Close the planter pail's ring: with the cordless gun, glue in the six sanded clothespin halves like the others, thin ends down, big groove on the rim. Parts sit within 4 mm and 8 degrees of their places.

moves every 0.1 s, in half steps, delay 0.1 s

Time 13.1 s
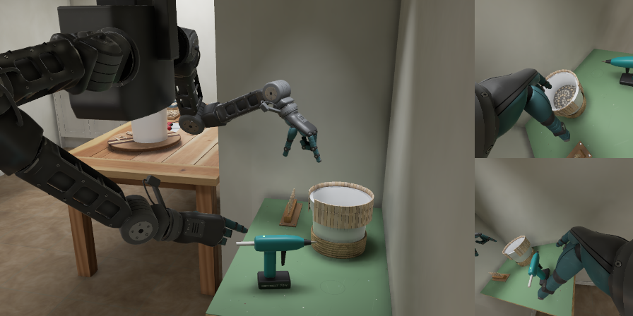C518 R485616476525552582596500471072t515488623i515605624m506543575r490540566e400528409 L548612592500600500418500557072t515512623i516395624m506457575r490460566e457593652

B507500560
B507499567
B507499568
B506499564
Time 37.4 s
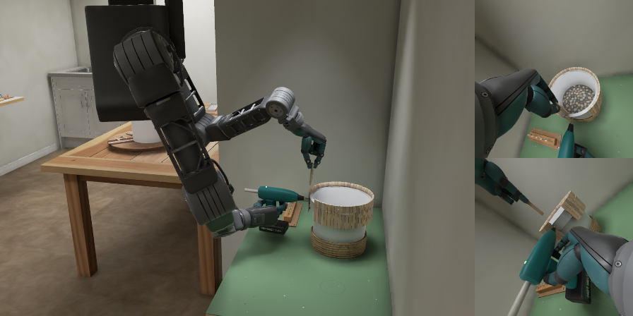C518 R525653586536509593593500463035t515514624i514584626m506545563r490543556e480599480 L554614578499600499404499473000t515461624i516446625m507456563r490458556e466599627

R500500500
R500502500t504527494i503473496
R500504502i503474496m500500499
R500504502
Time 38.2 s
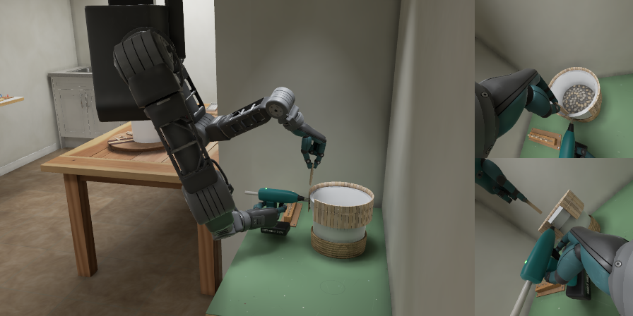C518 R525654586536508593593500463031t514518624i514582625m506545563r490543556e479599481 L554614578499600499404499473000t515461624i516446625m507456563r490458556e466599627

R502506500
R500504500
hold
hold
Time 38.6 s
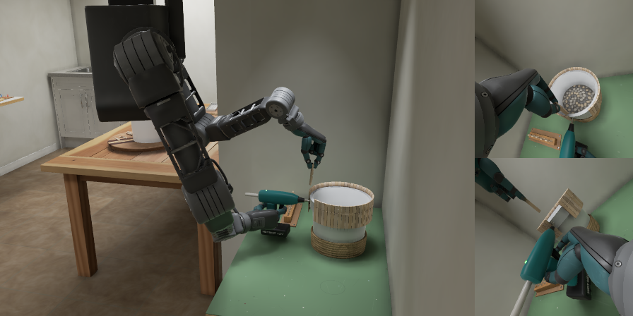C518 R525656586536508593593500464031t514518624i514582625m506545563r490543556e479600482 L554614578499600499404499473000t515461624i516446625m507455562r490457556e466599627

hold
R502502500t504521495i503479497
R502504500t504518497i502483498
R500504500t504515498i502485499
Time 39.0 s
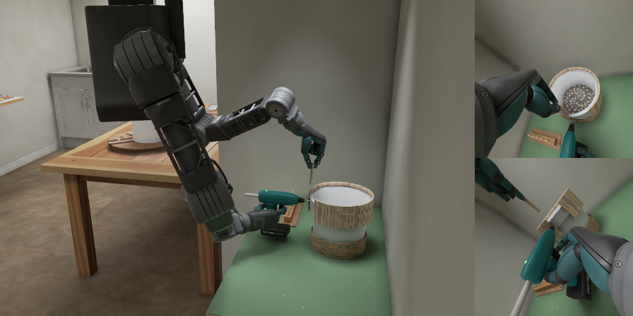C518 R525656586536508593593500463031t514518624i514582625m506545563r490543556e479600483 L554614578499600499404499473000t515461624i516446625m507455562r490457556e466599627

R500504500t503513498i501487499
Rt503512498i501488499
R500502502t503512498i502489499
Rt503511499
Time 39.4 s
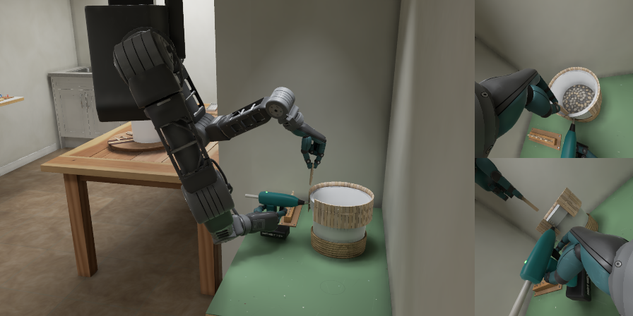C518 R525657586536508593593500463032t515517624i514583625m506545563r490543556e479600483 L554614578499600499404499473000t515461624i516446625m507455562r490457556e466599627

Rt503510499i502489500
Rt502510499
hold
hold
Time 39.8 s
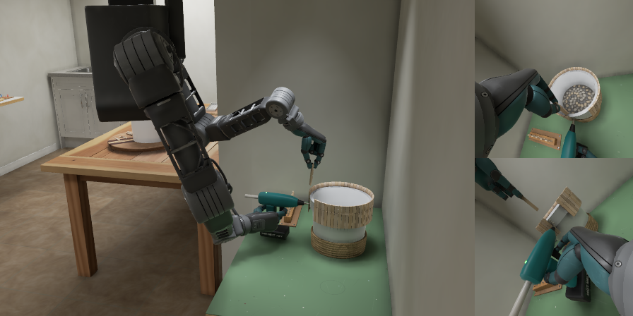C518 R525657586536508593593500463034t515516624i515584626m506545563r490543556e479600484 L554614578499600499404499473000t515461624i516446625m507455562r490457556e466599627

R491496504t503510499i501489499 L496506499500506498500
R481494508 L492514500502512498500
R472494512 L486524501502520500500
R472494512 L486532501500528500500
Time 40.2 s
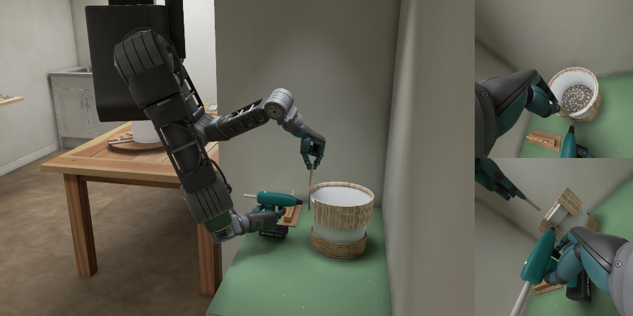C518 R524657587536508593593500463034t514516624i514584625m506545563r490543556e478600484 L554616578500600500403500477000t515461624i516446625m507455562r490457556e464599629

R474494511 L490544502500532500500
R479494508 L494554501502534500500
L498558500502528500500
R498498500 L502556502500520498500
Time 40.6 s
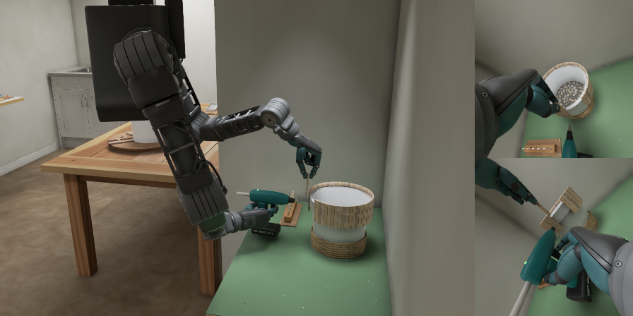C518 R518656589536509593593500463034t514515624i514584625m506545563r490543556e476601484 L551625578500600501400500499000t515461624i516446625m507455562r490457556e460599636

L504548501497510496500
L504538501499504496500
L502530500499502494500
L504522501498502492500
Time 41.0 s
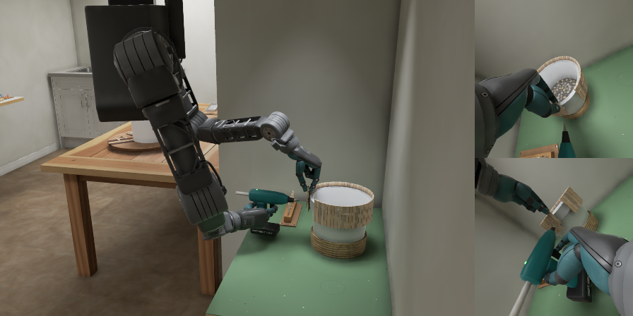C518 R518656589536509593593500463034t514515624i514584625m506545563r490543556e476601484 L552635579501600501400501509000t515461624i516446625m507455562r490457556e457599638

L503514505499504494500
L503506505499506496500
L501502506499506496500
L501502506500506498500
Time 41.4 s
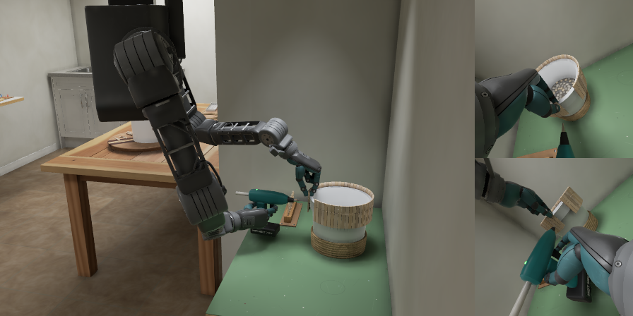C518 R518656589536509593593500463034t514515624i514584625m506545563r490543556e476601484 L553638579506600500401505512000t515461624i516446625m507455562r490457556e455599640

L501502506500504498500
L501502506500502498500
L501502504499502496500
L501502504501500494500
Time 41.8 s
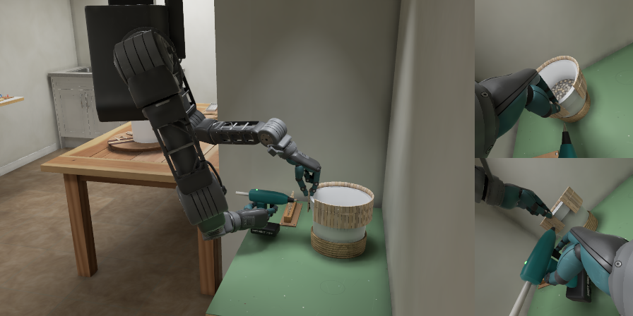C518 R518656589536509593593500463034t514515624i514584625m506545563r490543556e476601484 L553638580507600499401507515000t516461624i516446625m507455562r490457556e454598642

L499502504498498482500e476500511
L497504505494498471500
L495506505493500463500
L497506505493500463500
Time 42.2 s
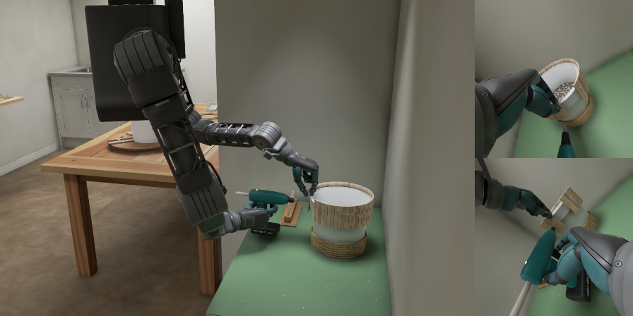C518 R518656589536509593593500464034t514515624i514584625m506545563r490543556e476601484 L553638580519598497403519515000t516461624i516446625m507455562r490457556e449598643

L501504504494498469500
L504504501495498476500
hold
L508502500499500494500
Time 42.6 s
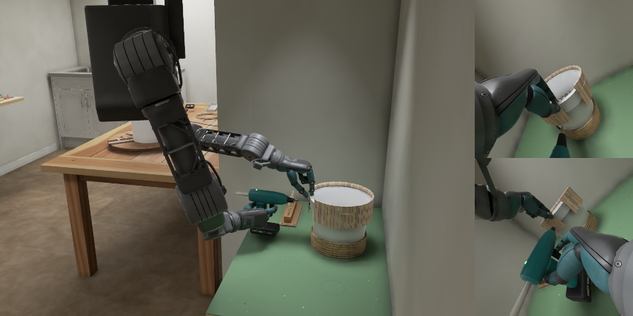C518 R517656589536509593593500464034t514515624i514584625m506545563r490543556e476601484 L553639580540591493410541513000t516461624i516446625m507455562r490457556e439600642

hold
hold
hold
hold
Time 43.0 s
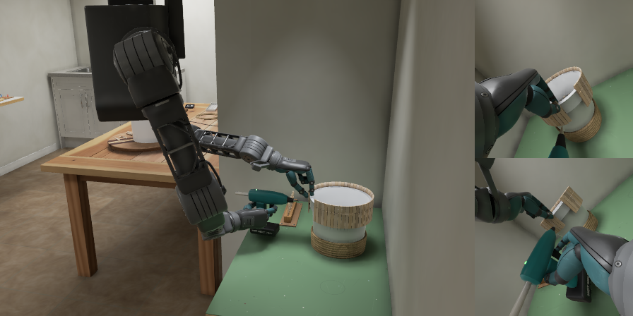C518 R517656589536509593593500463034t514515624i514584625m506545563r490543556e475601484 L553639580542591492410542514000t516462624i516446625m507455562r490457556e438600641

hold
hold
hold
R506496499
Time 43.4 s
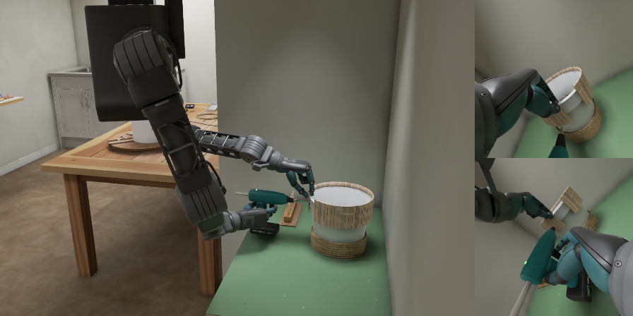C518 R517656589536509593593500463034t514515624i514584625m506545563r490543556e475601484 L553639580542591492410542514000t516462624i516446625m507455562r490457556e438600641

hold
hold
hold
hold
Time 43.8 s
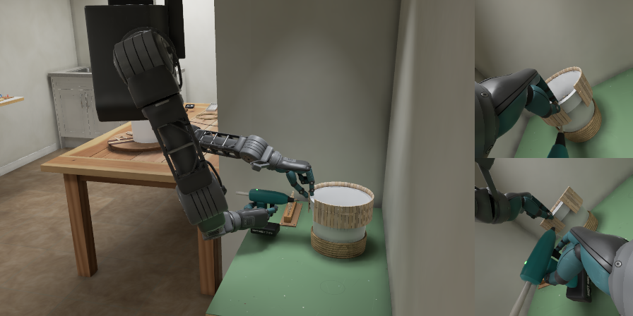C518 R518656589536509593593500463034t514515624i514584625m506545563r490543556e476601484 L553639580542591492410542514000t516462624i516446625m507455562r490457556e438600641

L509500502t501485495i503514495
hold
hold
L508500500
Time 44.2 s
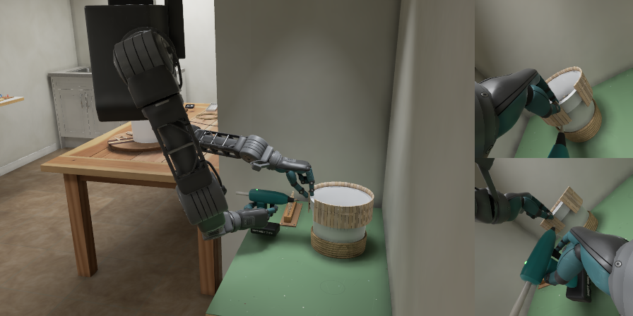C518 R518656589536509593593500463034t514515624i514584625m506545563r490543556e476601484 L553639580542591492410542514000t516462624i518446626m507455562r490457556e438600642

hold
hold
hold
hold
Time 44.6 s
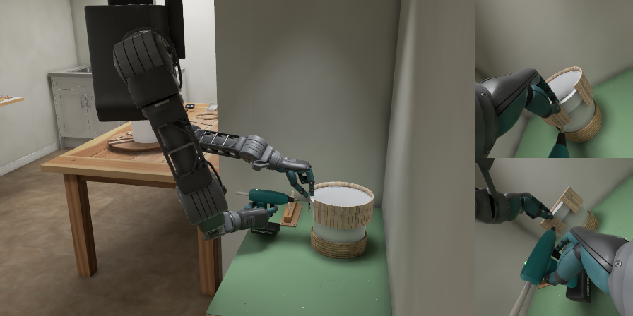C518 R518656589536509593593500463034t514515624i514584625m506545563r490543556e476601484 L553639580542591492410542513000t516462624i518446626m507455562r490457556e438600642

hold
hold
hold
hold
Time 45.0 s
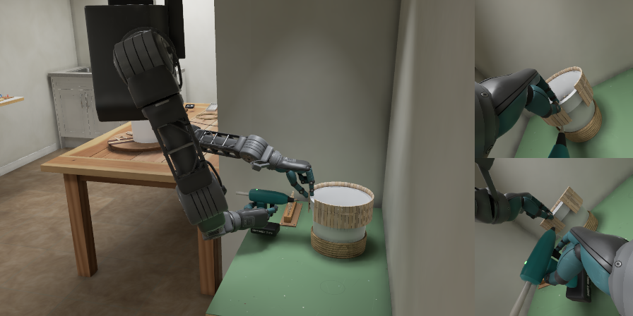C518 R518656589536509593593500463034t514515624i514584625m506545563r490543556e476601484 L553639580542591492410542513000t516462624i518446626m507455562r490457556e438600642

hold
hold
hold
hold
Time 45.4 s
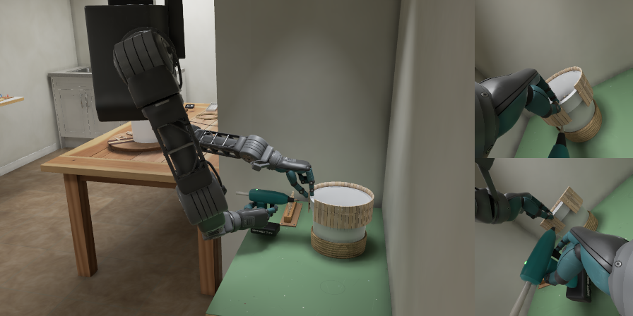C518 R518656589536509593593500463034t514515624i514584625m506545563r490543556e476601484 L553639580542591492410542513000t516462624i518446626m507455562r490457556e438600642

hold
hold
hold
hold
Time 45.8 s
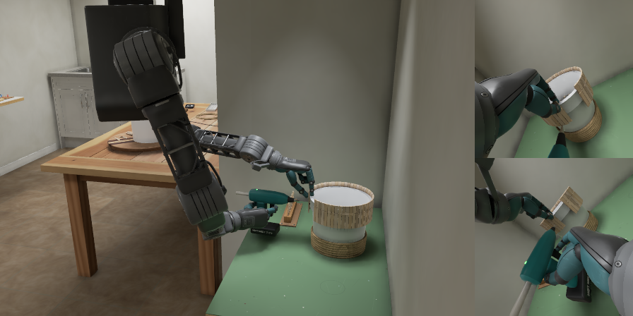C518 R518656589536509593593500463034t514515624i514584625m506545563r490543556e476601484 L553639580542591492410542513000t516462624i518446626m507455562r490457556e438600642

hold
hold
Lt502485495
hold
hold
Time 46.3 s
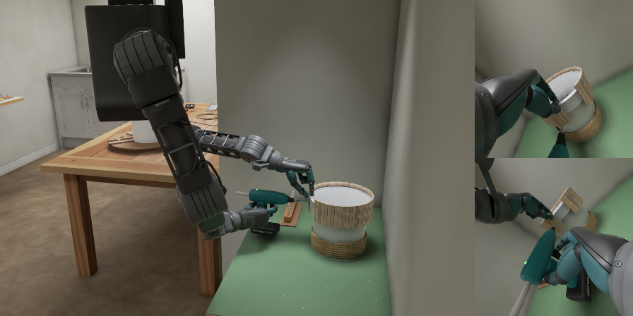C518 R518656589536508593593500463034t514515624i514584625m506545563r490543556e476601484 L553639580542591492410542513000t517462624i518446626m507455562r490457556e438600642

hold
hold
hold
hold
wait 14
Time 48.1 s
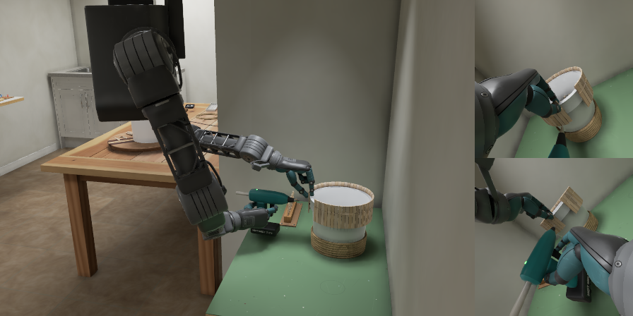C518 R518656589536509593593500463034t514515624i514584625m506545563r490543556e476601484 L553639580542591492410542513000t517462624i518446626m507455562r490457556e438600642

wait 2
L504500499
L500500500
L498498500500498498500
L496498501
hold
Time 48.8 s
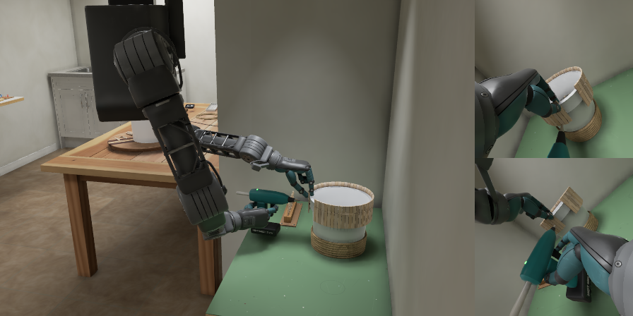C518 R518656589536508593593500463034t514515624i514584625m506545563r490543556e476601484 L552639580542590492411543513000t517461624i518445626m507455562r490457556e437600641

Lt502488496i500516493
hold
hold
hold
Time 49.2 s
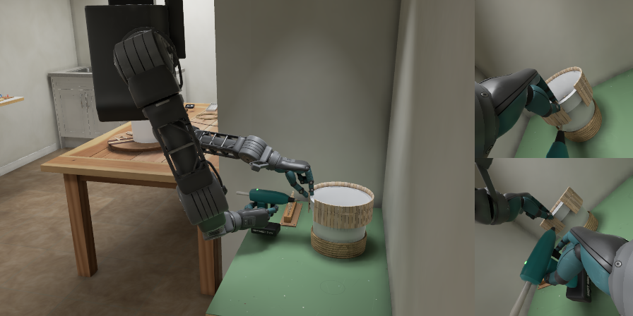C518 R518656589536509593593500463034t514515624i514584625m506545563r490543556e476601484 L552639580542590492411543513000t516460624i516444626m507455562r490457556e437600641

L500500500
hold
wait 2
Lt502490497i502514495
Lt501496499i501506498
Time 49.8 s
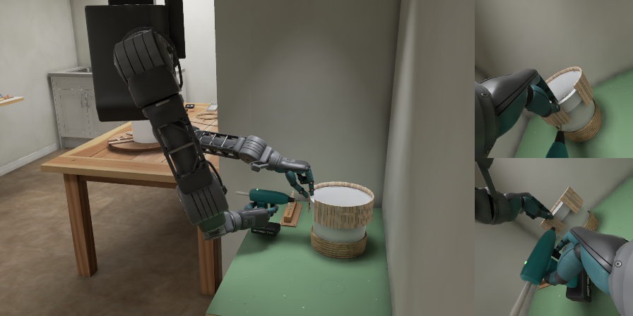C518 R518656589536509593593500463034t514515624i514584625m506545563r490543556e476601484 L552639580542590492411543513000t516460624i516444626m507455562r490457556e437600641

Lt500501500i500499500
Lt500503500i499497500
L500500502t500505500i499496500
hold
hold
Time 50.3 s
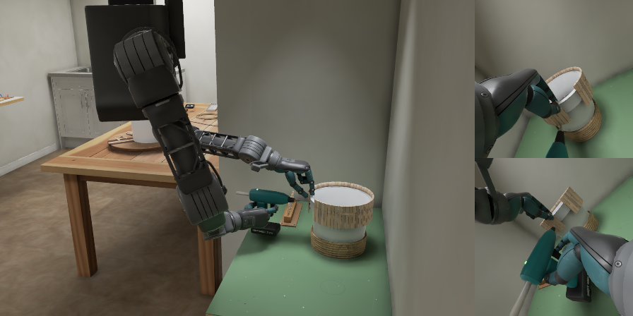C518 R518656589536509593593500463034t514515624i514584625m506545563r490543556e476601484 L552639580543590492411543513000t516463624i516441626m507455562r490457556e436600641

Lm500500502r500501503
Lt500501500i500499499m500501507r500503506
Li500500499m500501505r500503507
L500498500t500503500i500499499m500503505r500501506
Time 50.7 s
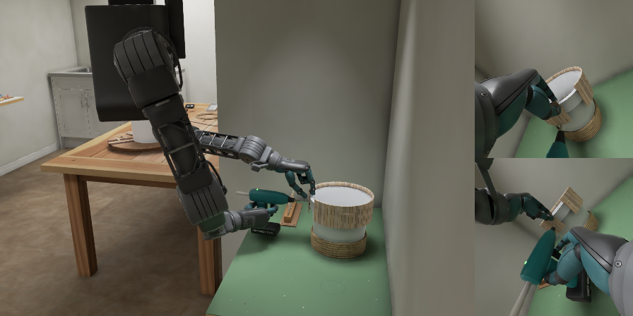C518 R518656589536508593593500463034t514515624i514584625m506545563r490543556e476601484 L552639580543590492411543513003t516466624i515439626m507456565r490458559e436600641

L500484500i500499500m499500505r500500504
L498468502t500504500i500496500m499500505
L501458504502500502500r500500502
L502456508501500504500m500500502
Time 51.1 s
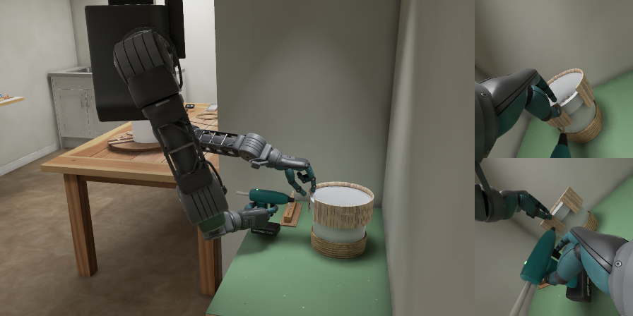C518 R518656589536509593593500463034t514515624i514584625m506545563r490543556e476601484 L552636580543590492411543513007t515469624i516437625m506457572r490460565e437600642

R501498496 L503466524502504510500t500501500
R502496491500496500500 L504482548504506518500m500500501
R504494489500494500500 L508490570506508527500
R505494487500494500500 L508494582505510534500
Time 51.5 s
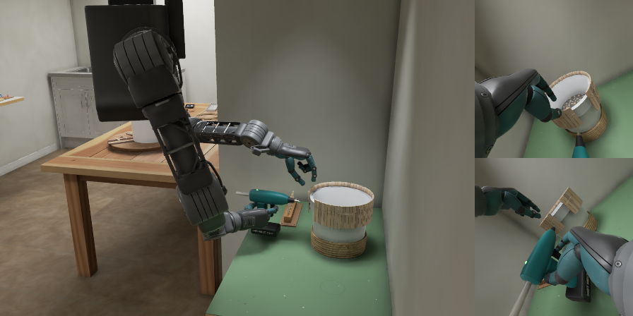C518 R518656588536509593593500464034t514515624i514584625m506545563r490543556e476601483 L552629585536593493408537515010t515471624i516435625m506457574r490460566e441596650

R505496487500494498500 L508496592505512536500
R504494487500494498500 L507500595505512536500
R503494485500494500500 L504510591504510532500
R503496485500494500500 L500524590505506524500
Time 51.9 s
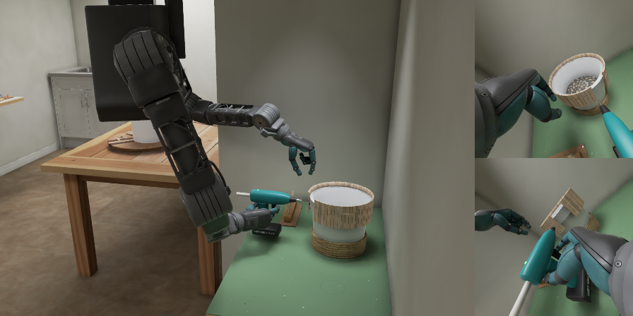C518 R519655585532509595595500468034t514515624i514584625m506545563r490543556e478599479 L553629604512599495404513523010t515471624i516435625m506457574r490460566e450584666

R504496487500492500500 L493542589503504516500
R504496487500494500500 L492556591
R504494491500496500500 L489564590
L487566588
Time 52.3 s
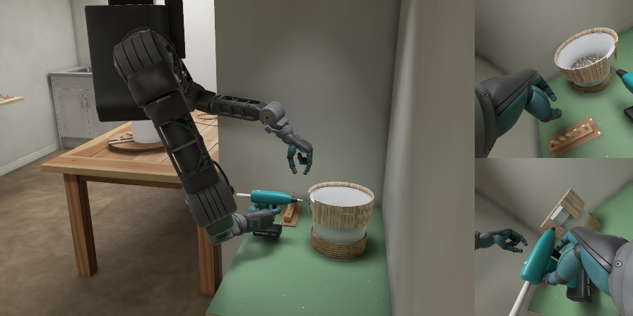C518 R520654582527509596596500473034t514515624i514584625m506545563r490543556e480598475 L551636623499600497404500527010t515471624i516435625m506457574r490460566e449576674

L488560580
L491554569
L493550548
L497548527
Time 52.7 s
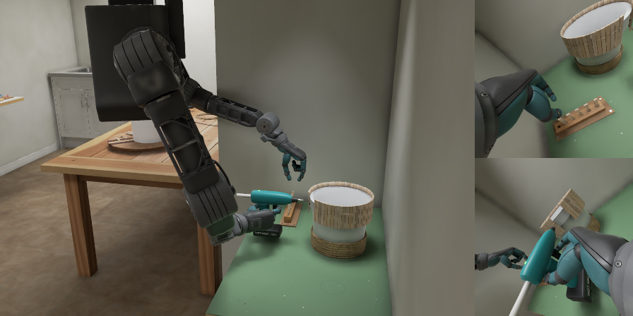C518 R520654582526509596596500474034t514515624i514584625m506545563r490543556e481598474 L549648638499600497404500527010t515471624i516435625m506457574r490460566e445572677

L498542511
L500532502
L500518500
hold
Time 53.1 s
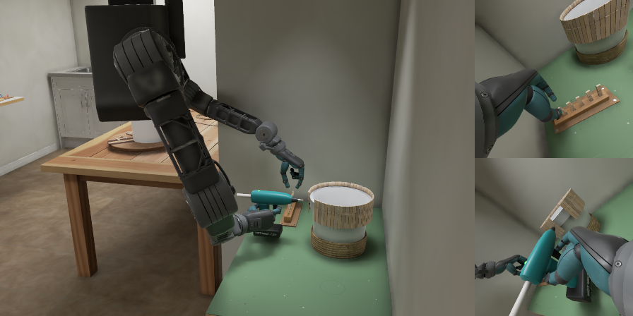C518 R520654582526509596596500474034t514515624i514584625m506545563r490543556e481598474 L548658644499600497404500527010t515471624i516435625m506457574r490460566e446574675

L500500500
hold
hold
hold
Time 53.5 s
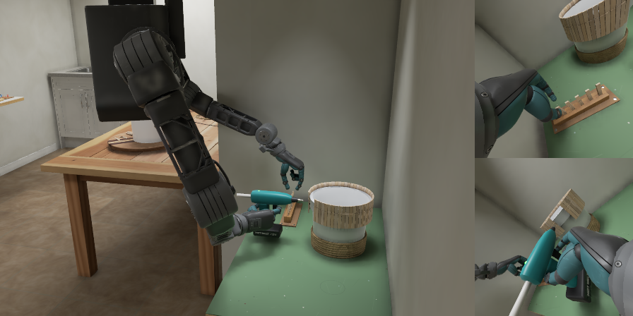C518 R520654582526509596596500474034t514515624i514584625m506545563r490543556e481598474 L548659644499600497404500527010t515471624i516435625m506457574r490460566e446575675

hold
hold
hold
hold
